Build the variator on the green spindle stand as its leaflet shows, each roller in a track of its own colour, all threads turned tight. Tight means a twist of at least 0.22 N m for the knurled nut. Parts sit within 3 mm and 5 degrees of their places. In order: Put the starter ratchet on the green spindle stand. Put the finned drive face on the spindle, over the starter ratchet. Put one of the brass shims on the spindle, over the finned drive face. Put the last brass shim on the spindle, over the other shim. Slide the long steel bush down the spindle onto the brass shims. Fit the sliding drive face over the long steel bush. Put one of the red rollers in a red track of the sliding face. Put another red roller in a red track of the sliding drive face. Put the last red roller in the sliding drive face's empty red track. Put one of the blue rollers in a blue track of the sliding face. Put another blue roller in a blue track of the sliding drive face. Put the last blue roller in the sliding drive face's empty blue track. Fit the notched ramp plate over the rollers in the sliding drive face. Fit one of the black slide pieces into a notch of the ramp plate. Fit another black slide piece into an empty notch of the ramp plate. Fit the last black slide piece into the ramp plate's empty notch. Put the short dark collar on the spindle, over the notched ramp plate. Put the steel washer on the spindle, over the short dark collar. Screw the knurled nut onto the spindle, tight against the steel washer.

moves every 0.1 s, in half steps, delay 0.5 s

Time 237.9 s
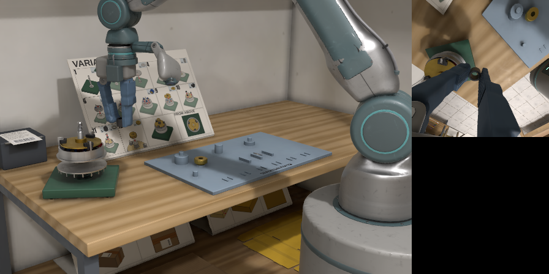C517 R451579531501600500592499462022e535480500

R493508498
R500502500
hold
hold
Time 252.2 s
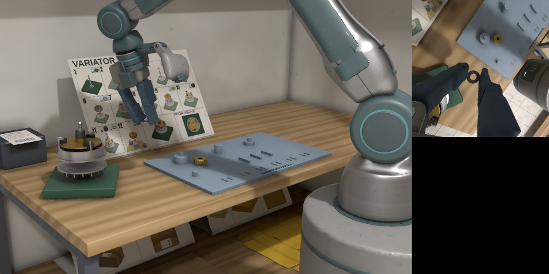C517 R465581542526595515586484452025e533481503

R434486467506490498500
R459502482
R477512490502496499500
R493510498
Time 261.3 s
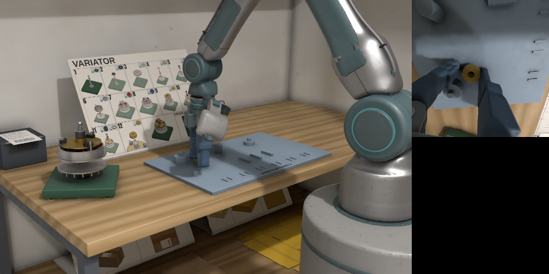C517 R499615559500600500533500406043e547479517

R497476499500498500500
R492450495500492500500
R470428484500474500500
R450420474500454500500
R430422467499436498500
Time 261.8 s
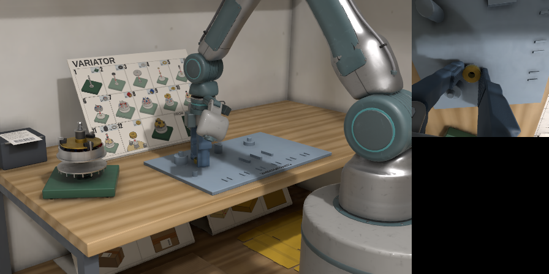C517 R499615559500600501533501406034e547478517

R420430464500424500500
R419444462500420500500
R424452463498418501500
R426456464498418501500
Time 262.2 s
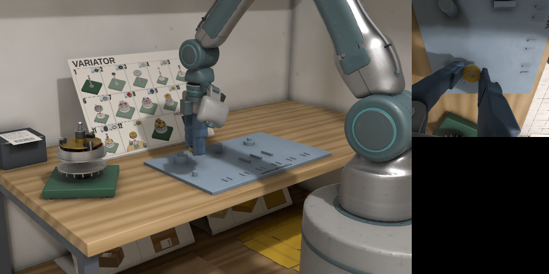C517 R494604557500600501545501411034e550476513

R427456466501420502500
R430458467501420502500
R430458467501418502500
R425458467499418503500
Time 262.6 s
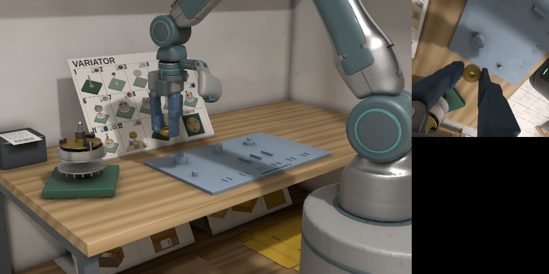C517 R478591549501600500586500448034e547475507

R424458465499420503500
R424458465501422502500
R426460464501424502500
R434468467500436500500
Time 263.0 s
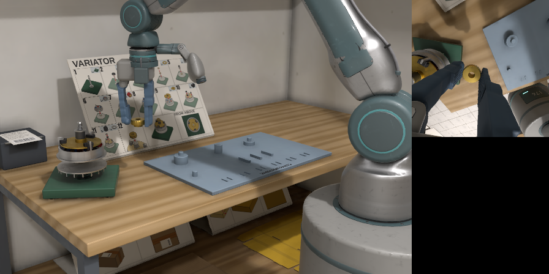C517 R462582542501600500600499506034e541477504

R446480476501450502500
R465496486499468503500
R482508492499484503500
R496508495
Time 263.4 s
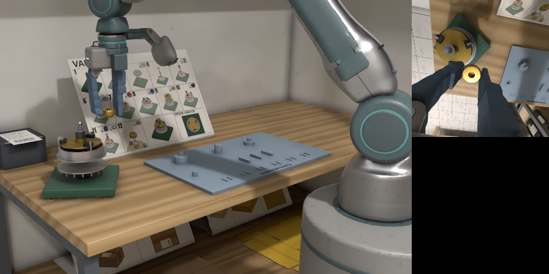C517 R446574534500600500579500561034e533481502

R501500497501498502500
hold
hold
hold
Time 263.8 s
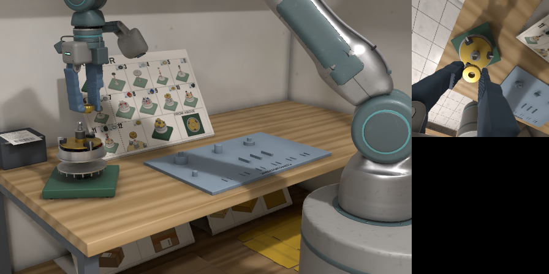C517 R435571530500600500556500583034e525487501

hold
R504496500
hold
hold
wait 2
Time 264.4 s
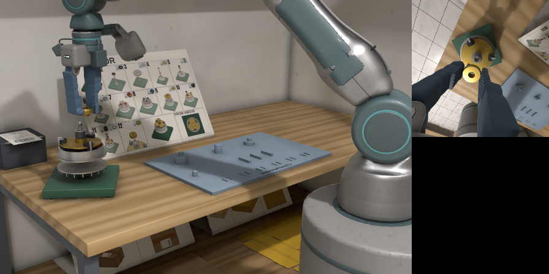C517 R435572529500600500554500584034e524488501

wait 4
R491504510
R479512519
R479518517
R486518509
hold
hold
R504496499
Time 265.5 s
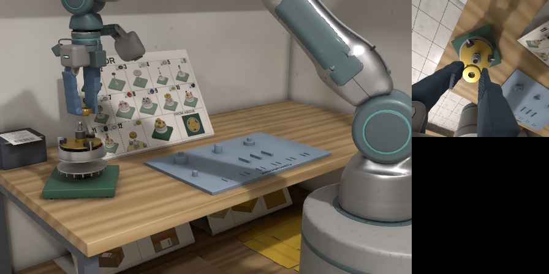C517 R433573531500600500554500584034e524488501

hold
hold
hold
R503498501
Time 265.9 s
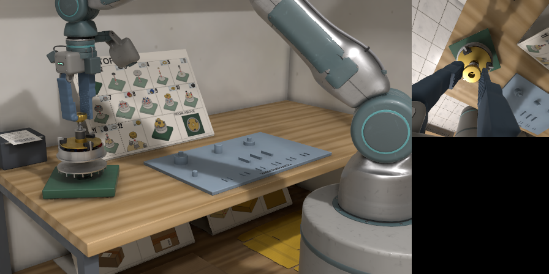C517 R430577533500600500554500584034e520492503

R503502501
R503506501
R504508499
R504508499
R504508499
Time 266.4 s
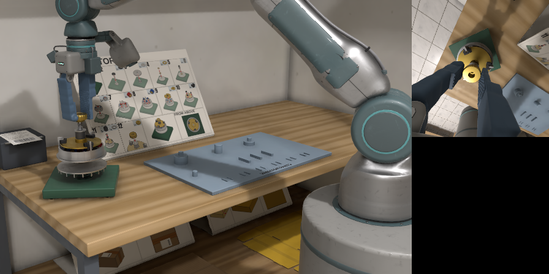C517 R430577532500600500554500584034e520492503

R504508499
R503508501
R503506501
hold
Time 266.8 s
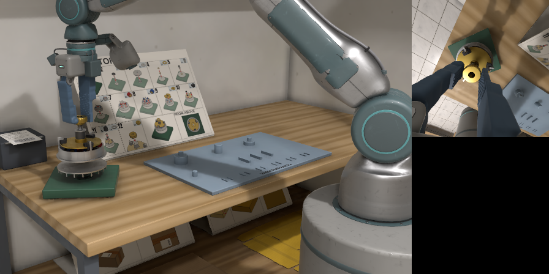C517 R430579532500600500554500584034e520493503

R503498501
hold
hold
hold
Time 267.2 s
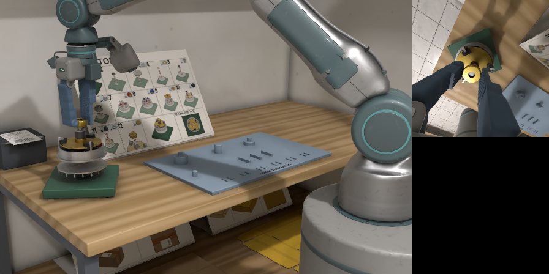C517 R430580532500600500554500584034e519493503

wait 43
R509498496500546500490
R514498491499590498500
R512498487499614498500
R511498485497618499500
R507498485497622499500
R504498483497622499500
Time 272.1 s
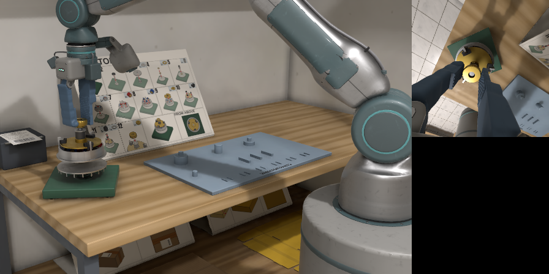C517 R430580532500600500554500584034e519493503

R501498485498622501500
R497498486498620501500
R493498488498620501500
R490498491498622501500
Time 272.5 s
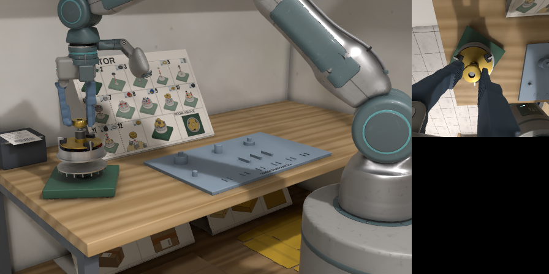C517 R432580530500600500597500524034e521491502

R489498494498622501500
R489498498498622501500
R488498502498622501500
R489498504500622500500
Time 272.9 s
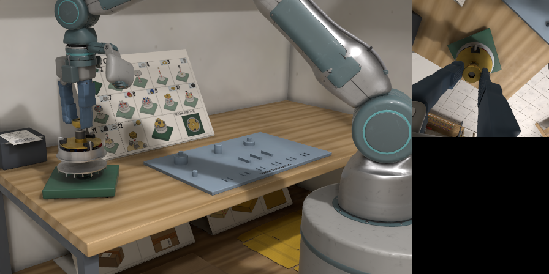C517 R431580526500600500580500440034e521491500

R490498508500622500500
R492498512500622500500
R495498515501620502500
R498498516501620502500
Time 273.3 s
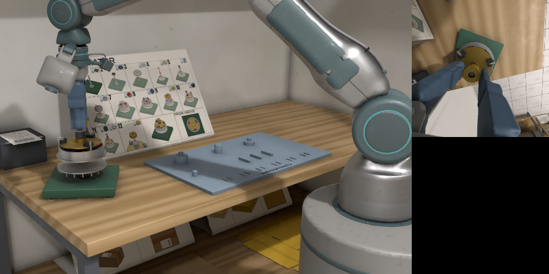C517 R428580524501600500503500400034e518493500

R503498518502622499500
R505498518502622499500
R509498518502622499500
R512498515501620497500
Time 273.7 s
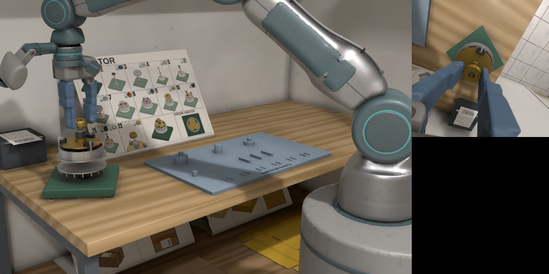C517 R425580526501600499424500435034e515497501

R516498513501620497500
R519498510501622497500
R520498507499622498500
R520498503499612498500
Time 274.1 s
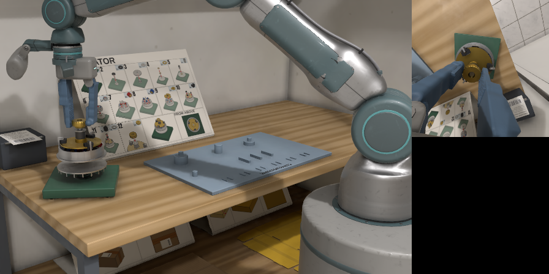C517 R424580530500600499402500519034e514498503

R513498501499570498500
R508498499499526498500
R504498500499504498500
hold
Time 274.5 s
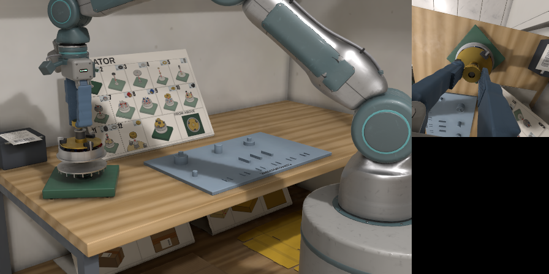C517 R426580533499600500453500588034e516497504

hold
hold
R504498500500500500510
R504498500500500500509
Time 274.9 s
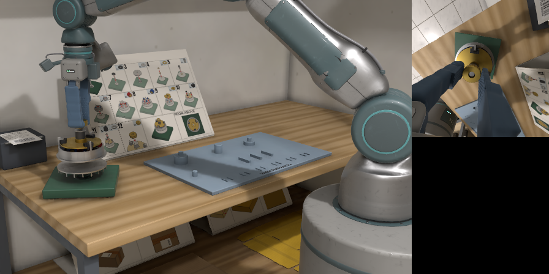C517 R428580533500600500505500600034e518495504

hold
hold
hold
hold
R502496499
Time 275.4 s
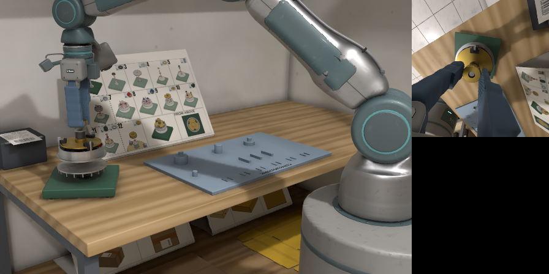C517 R428580533500600500505500600034e517495504

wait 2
R503478501
R503460503
R504442505500494500500
R503440503500484500500
R502460506501466502500
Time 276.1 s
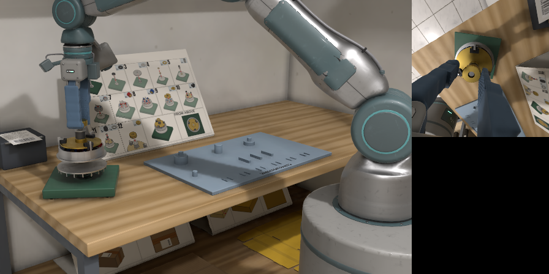C517 R428581533500600500505500600043e517495504

R504488509503448501500
R505506513503432501500
R505512513503420503497
R506512515503414503500
